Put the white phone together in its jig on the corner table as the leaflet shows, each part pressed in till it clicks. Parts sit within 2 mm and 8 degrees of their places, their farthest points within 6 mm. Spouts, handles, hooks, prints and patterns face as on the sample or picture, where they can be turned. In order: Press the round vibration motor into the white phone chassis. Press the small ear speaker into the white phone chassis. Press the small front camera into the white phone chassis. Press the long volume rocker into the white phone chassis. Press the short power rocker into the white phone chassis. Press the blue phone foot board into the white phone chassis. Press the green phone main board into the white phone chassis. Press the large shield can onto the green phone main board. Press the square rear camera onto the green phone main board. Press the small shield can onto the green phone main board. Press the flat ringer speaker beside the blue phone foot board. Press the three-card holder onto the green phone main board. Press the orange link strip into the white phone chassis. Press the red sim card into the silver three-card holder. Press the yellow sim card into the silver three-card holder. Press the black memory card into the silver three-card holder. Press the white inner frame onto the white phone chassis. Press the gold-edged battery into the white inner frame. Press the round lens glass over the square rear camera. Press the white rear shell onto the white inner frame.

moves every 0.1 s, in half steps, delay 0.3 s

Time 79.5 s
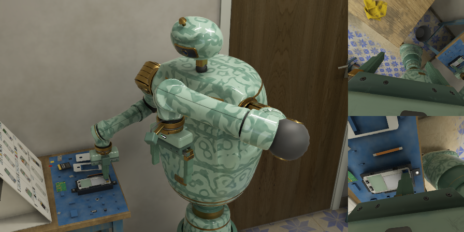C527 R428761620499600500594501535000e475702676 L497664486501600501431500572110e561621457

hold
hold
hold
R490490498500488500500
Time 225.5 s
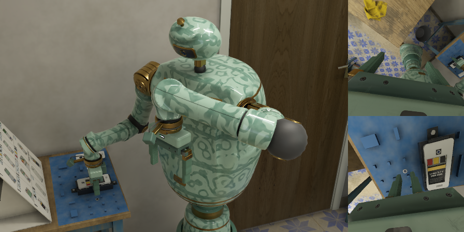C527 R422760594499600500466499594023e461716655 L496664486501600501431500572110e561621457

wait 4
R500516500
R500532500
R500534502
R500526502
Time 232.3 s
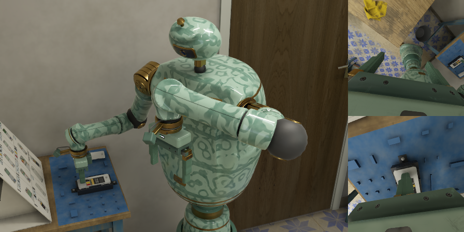C527 R405760610499600500465500594000e459712660 L497664486501600501431500572110e561622457

R495478560500502500540e519482532
R496488593500502500540e540482538
R495496611500504500529e548482537
R494498613500504500500e545482530
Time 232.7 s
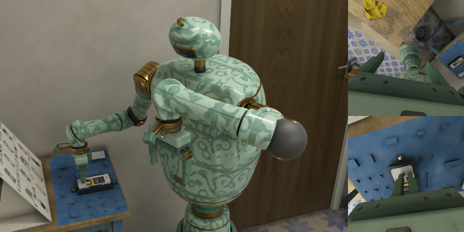C527 R405757614499600500465500594027e459711663 L496664486501600501431500572110e561621457

R492500612500504500500e541484523
R492500612500504500500e535486518
R494502613502504500500e528488515
R495502611502504500500e520490514
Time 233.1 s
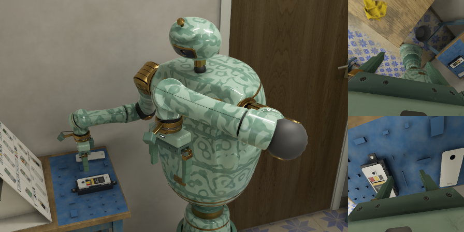C527 R404756636499600499468501595069e468707670 L496664486501600501431500572110e561622457

R495506599502504500500e513494508
R496510581e508496503
R496514554502502500500e502502498
R499518530
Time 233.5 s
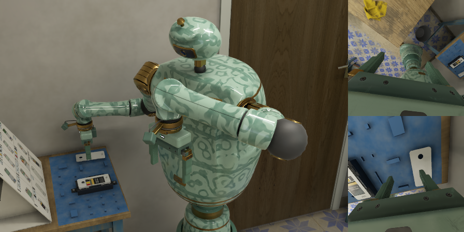C527 R402756659499600499471501596069e474704673 L497664486501600501431500572110e561622457

R500512512
R499504504
hold
hold
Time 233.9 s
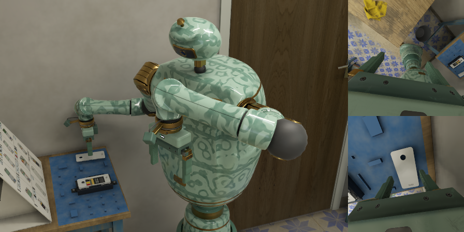C527 R401759669499600499472501596069e475704673 L496664486501600501431500572110e561622457

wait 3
R500516500
R500530500
R500532498
R500524500
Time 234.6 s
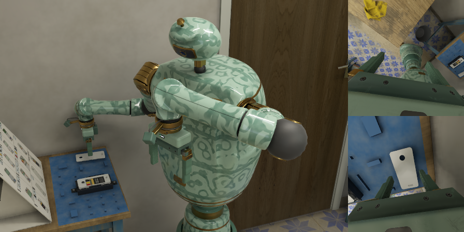C527 R401759669499600500472500596069e475705673 L496664486501600501431500572110e561622457

R502516500
R502510500
hold
hold
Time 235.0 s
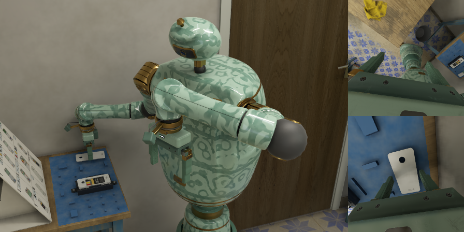C527 R401765669499600499472500596069e475707671 L496664486501600501431500572110e561622457

R500500500500500500488
hold
hold
hold
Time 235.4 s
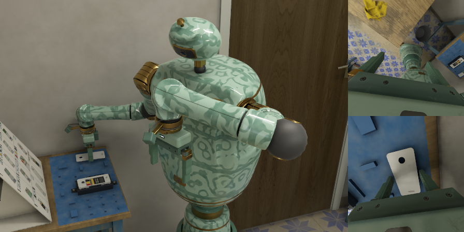C527 R401767669499600500472500596069e475707671 L496664486501600501431500572110e561622457

R500494500
R501472496
R503448484500498500500
R512440455e507484516
R520448424500498500500e508490510
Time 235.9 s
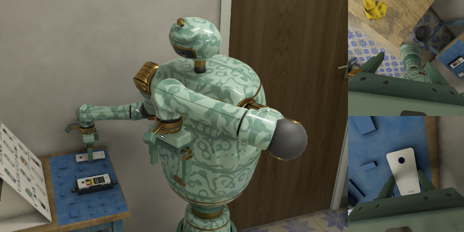C527 R401766669499600500472500596060e475707671 L496664486501600501431500572110e561622457

R527468403498498500500e506496503
R529488391498496500500e499504496
R530498390e490510490
R528500389500496498500e482512487
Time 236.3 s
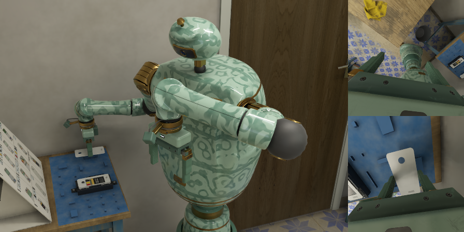C527 R403756660499600500470500596060e476704674 L496664486501600501431500572110e561622457

R528502387498496498500
R528502389498496500500
R525506403
R521510418498498500500e474522473
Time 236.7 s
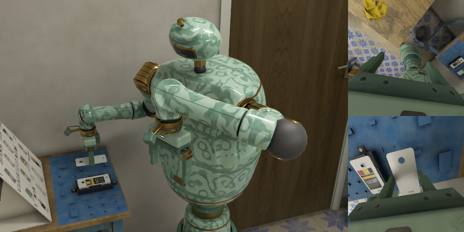C527 R410754638499600500468500595060e475706672 L496664486501600501431500572110e561622457

R514514444e486522473
R510516467498498500500e498518479
R504512487e502510488
Re501502496
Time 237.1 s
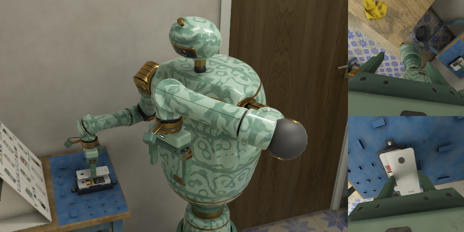C527 R415755618499600500466500594060e468709668 L496664486501600501431500572110e561621457

hold
hold
hold
hold
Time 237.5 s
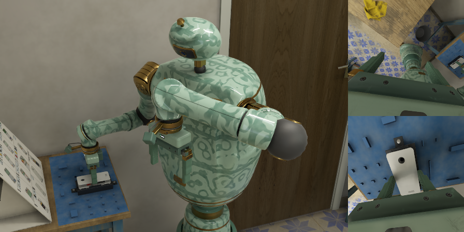C527 R416758614499600499466500594060e468711665 L496664486501600501431500572110e561622457

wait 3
R500504500
R500510502
R500512502
R500510500
R500506500
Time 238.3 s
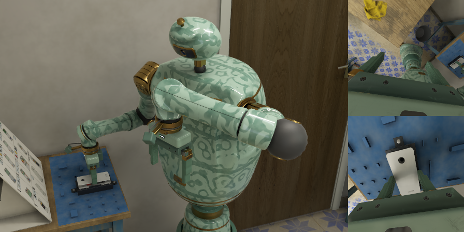C527 R416758614499600499466501594060e468711665 L496664486501600501431500572110e561622457

R500502500500500500505
hold
hold
hold
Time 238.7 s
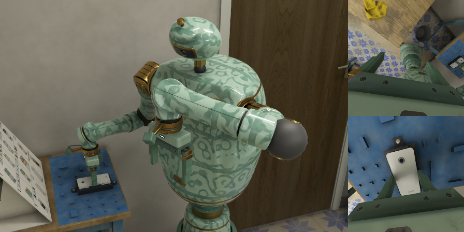C527 R416760614499600499466501594060e469712664 L497664486501600501431500572110e561622457

R502498500
R502490500
R500484502
R500488500
R500498498
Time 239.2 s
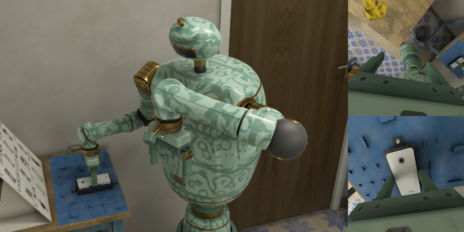C527 R416760614500600499466501594065e469712664 L496664486501600501431500572110e561622457

hold
hold
hold
R500500500500500500465
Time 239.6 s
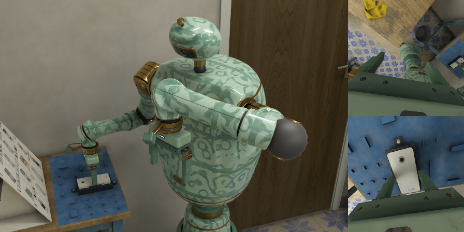C527 R416758614499600499466501594065e468711665 L496664486501600501431500572110e561622457

hold
hold
hold
R502504500e505506495
R502512500e510510490
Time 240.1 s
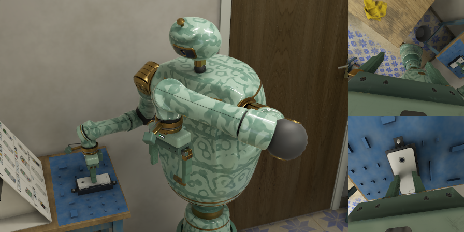C527 R416759614499600499466501594030e468711665 L496664486501600501431500572110e561622457

R500522500e512510488
R500528502e512510488
R500534502
hold
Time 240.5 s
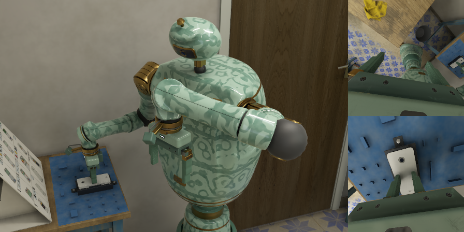C527 R416760614499600499466501594030e469712664 L497664486501600501431500572110e561622457

R500524502
R500510500500500498500
R500504500
R500502500
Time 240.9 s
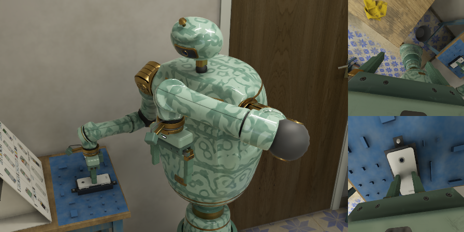C527 R416760614499600499466500594030e470713663 L497664486501600501431500572110e561622457

hold
hold
hold
R502484500
R506464503500500500530
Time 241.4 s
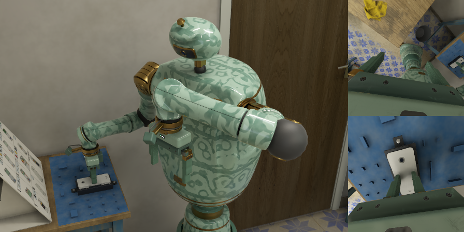C527 R416760614499600500466500594030e469712664 L497664486501600501431500572110e561622457

R511442504
R517432505e476464534
R517436505e476462534
R513446504e477464528
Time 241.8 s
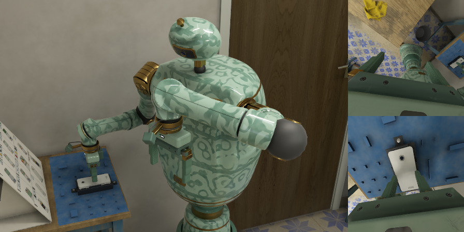C527 R417755614499600499466500594059e468711666 L496664486501600501431500572110e561622457

R511462504
R508478503
R504490503
hold
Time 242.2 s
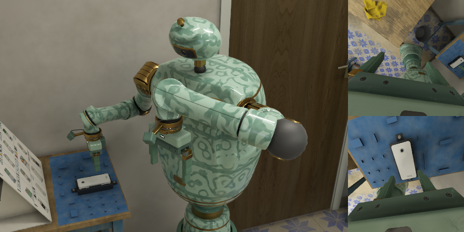C527 R420743615499600499466500594060e463703673 L496664486501600501431500572110e561622457

hold
hold
hold
hold
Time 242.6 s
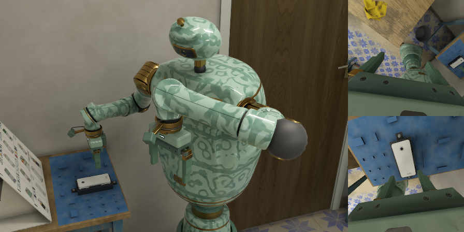C527 R421741615500600500466500594060e462700675 L496664486501600501431500572110e561621457

hold
hold
hold
hold
